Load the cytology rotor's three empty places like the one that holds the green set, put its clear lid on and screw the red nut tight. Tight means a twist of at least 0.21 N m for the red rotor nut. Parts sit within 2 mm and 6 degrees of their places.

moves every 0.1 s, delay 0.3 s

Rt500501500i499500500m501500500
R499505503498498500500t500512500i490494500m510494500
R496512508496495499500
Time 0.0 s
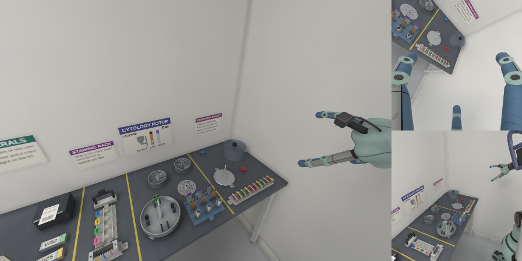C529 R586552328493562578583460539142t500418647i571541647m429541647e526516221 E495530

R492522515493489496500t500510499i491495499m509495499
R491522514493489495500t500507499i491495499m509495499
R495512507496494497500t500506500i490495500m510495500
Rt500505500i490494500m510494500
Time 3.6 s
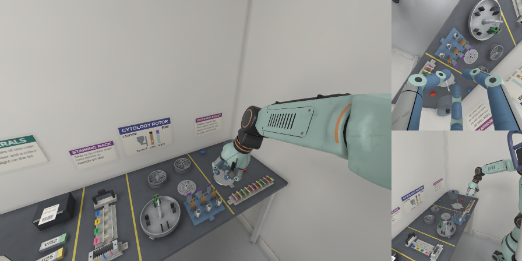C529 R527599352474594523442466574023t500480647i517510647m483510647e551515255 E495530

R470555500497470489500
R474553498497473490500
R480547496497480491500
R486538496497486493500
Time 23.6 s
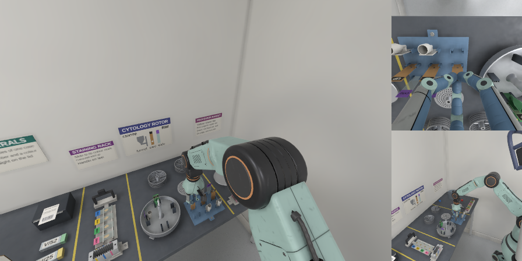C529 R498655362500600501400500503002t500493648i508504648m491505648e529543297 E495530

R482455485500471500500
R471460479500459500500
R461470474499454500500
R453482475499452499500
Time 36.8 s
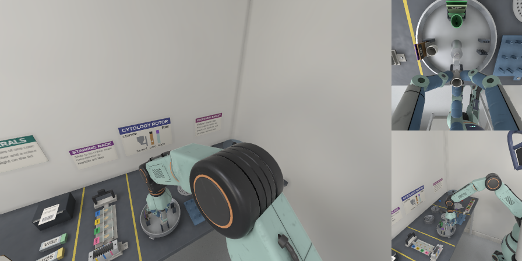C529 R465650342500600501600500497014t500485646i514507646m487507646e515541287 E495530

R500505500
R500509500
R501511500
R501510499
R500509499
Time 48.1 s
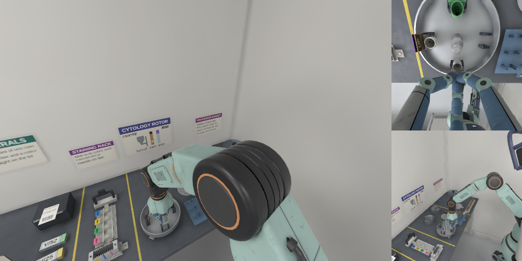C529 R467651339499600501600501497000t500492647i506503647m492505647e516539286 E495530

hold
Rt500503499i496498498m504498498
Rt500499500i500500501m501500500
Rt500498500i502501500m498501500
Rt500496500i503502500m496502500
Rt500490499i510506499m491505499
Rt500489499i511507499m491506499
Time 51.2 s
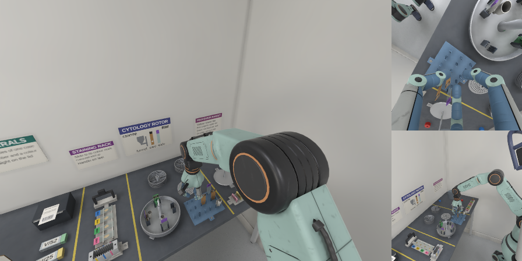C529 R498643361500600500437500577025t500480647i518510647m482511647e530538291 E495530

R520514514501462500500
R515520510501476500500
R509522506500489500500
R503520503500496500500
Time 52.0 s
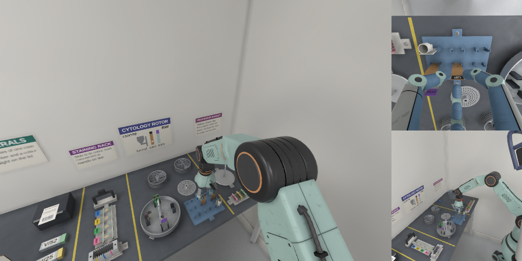C529 R511654370499600501400499503025t500480647i518510647m482511647e535544299 E495530

hold
Rt500505500i496498500m505497500
hold
Rt500505500i496497500m505497500
Rt500505500i496497500m505497500
Rt500505500i496497500m505497500
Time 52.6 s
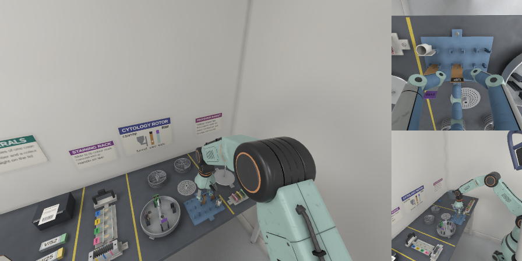C529 R511656369499600501400499503023t500481647i517510647m483510647e534545300 E495530

Rt500505500i495498500m505497500
Rt500505500i495498500m505497500
Rt500505500i495497500m505497500
Rt500502500i495497500m501499499
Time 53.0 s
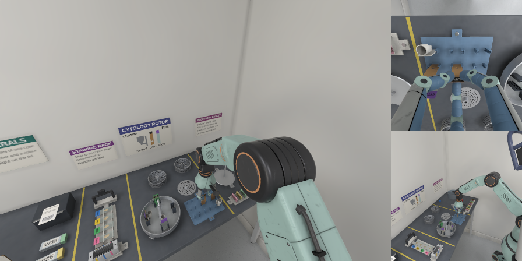C529 R511656369499600501400499503010t500488647i512507647m489506647e534545300 E495530

Ri496498499m503498498
Rt500505497i495498496m508495495
Rt500507496i493497495m511494494
R500495500
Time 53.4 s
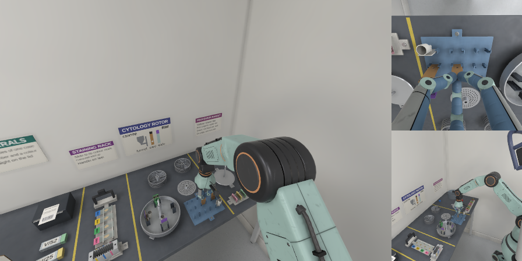C529 R511655369499600501400499503002t500492648i508504648m492505648e534545300 E495530

R500486500m509494495
R499476500500502500500
R498468499500507500500
R496465497500518500500
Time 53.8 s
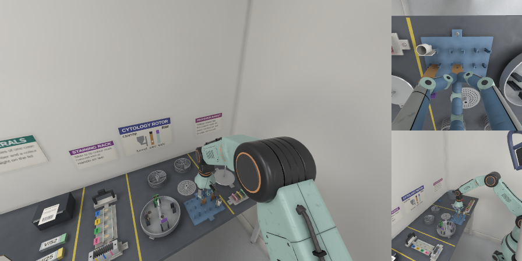C529 R511655369499600501400499503000t500493646i507504646m492505647e535545299 E495530

R491465494500533499500
R487469492499544499500
R485476490499547500500
R483481489500548500500
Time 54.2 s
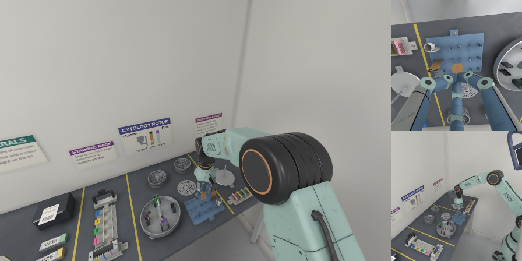C529 R510642369499600502401499517000t500493646i507504646m492505647e535539295 E495530

R481486488500548500500
R479489486499548500500
R478492485499548500500
R477495485500549500500
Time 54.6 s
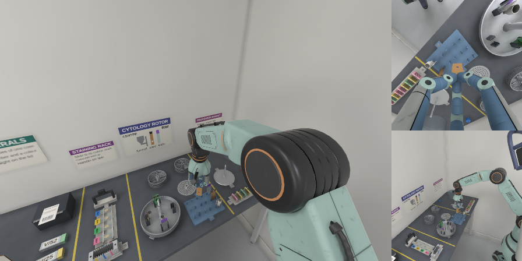C529 R505631365500600501428499569000t500493646i507504646m492505647e534535289 E495530

R477497485500548500500
R477498485500548500500i493498496m508493495
R477499485500548500500
R477500484500548501500
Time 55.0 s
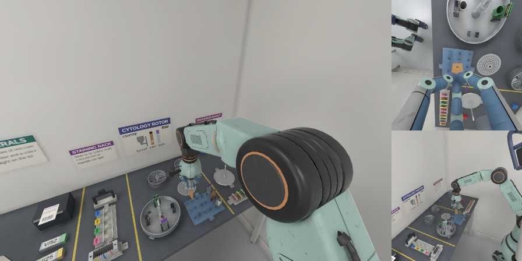C529 R494627358501600500501500600000t500493646i507504646m492505647e531533286 E495530

R477500484500549501500
R477501484500548500500
R475502483500548500500
R475503483500541501500
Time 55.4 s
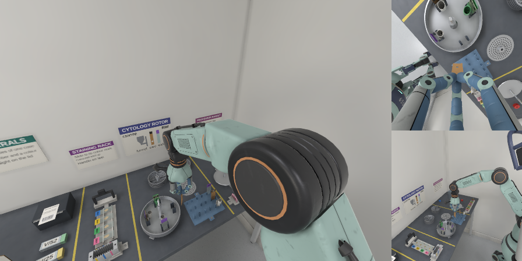C529 R485626352500600500560500580000t500493646i507504646m492504647e528532283 E495530

R476503484500530501500
R480505487500519500500
R485508491500510500500i493499497
R492508494
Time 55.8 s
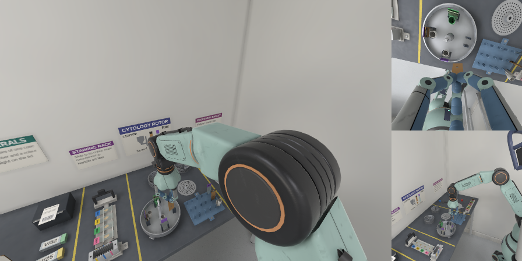C529 R473627344499600500599501515000t500493646i507504646m492504647e524532281 E495530

R497504497500501500500
hold
hold
hold
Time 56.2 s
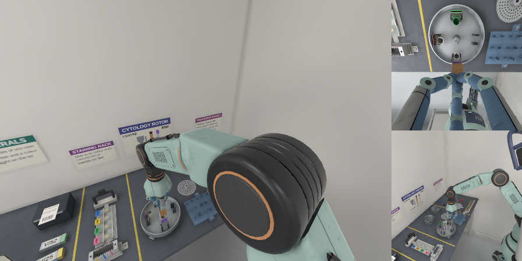C529 R467630340499600500600501497000t500493646i507504646m492504647e521533280 E495530

R500503500
R500506499500501500500
R500508498
R500511499
R500514500
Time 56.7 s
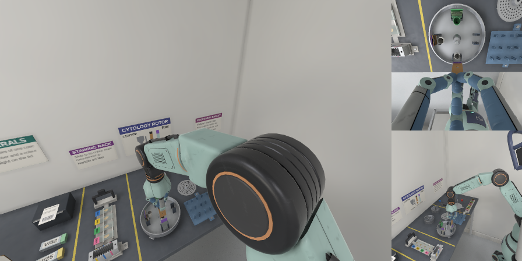C529 R466631339499600500600501496000t500493646i507504646m492504647e521533280 E495530

R500516500
R501517499
R501516499
R500513500
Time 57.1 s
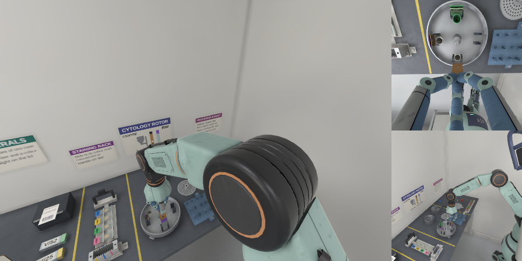C529 R466635339499600500600501495000t500493646i507504646m492504647e520534281 E495530

R500509500
R500507500
R500506500
R500504500
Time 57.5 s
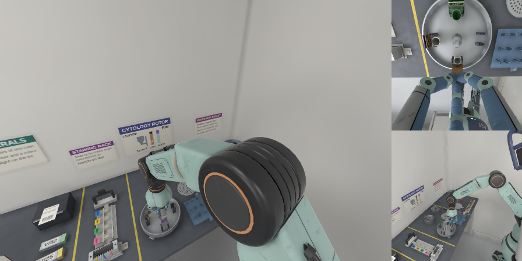C529 R467642339499600500600501495000t500493646i507504646m492504647e518536283 E495530

hold
Ri494499498m509493495
hold
hold
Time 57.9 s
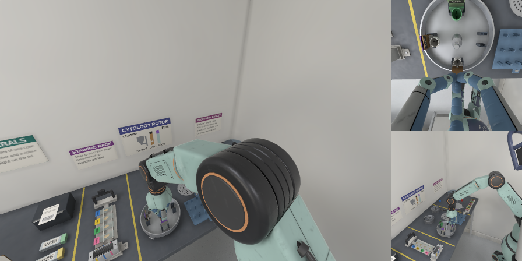C529 R467645339499600500600501495000t500493646i507504646m492504647e518537284 E495530

R500503501
R500506501
R499507501
R499507501
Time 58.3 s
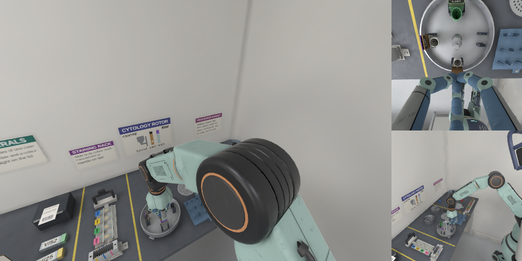C529 R467645339499600500600501495000t500493646i507504647m492504647e518537284 E495530

R500506501
R500505500
R500504500
hold
